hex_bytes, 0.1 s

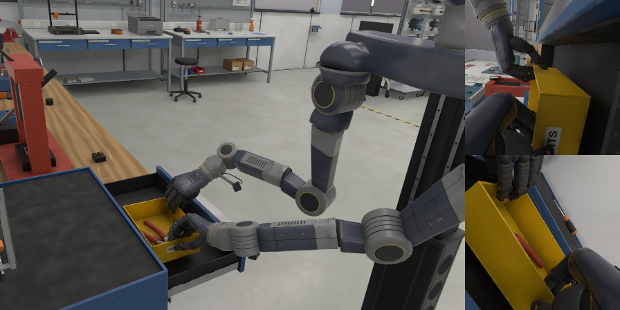R -126 653 1015, -46 89 2, -62 -30 -72, 0, tips 15 39 124, 19 52 125, 4 51 124, -13 49 121, -28 49 109. L -94 651 840, -75 66 1, 21 25 -94, 0, tips 15 -40 123, 20 -53 124, 4 -52 125, -12 -51 122, -28 -51 109. Camera 729, 3 41 91, 100 -8 0

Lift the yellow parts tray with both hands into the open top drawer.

8237E285E800800800FFF80080080080080080080080080080080080080080080084981C845800800800FFB800800800800800800800800800800800800800800800
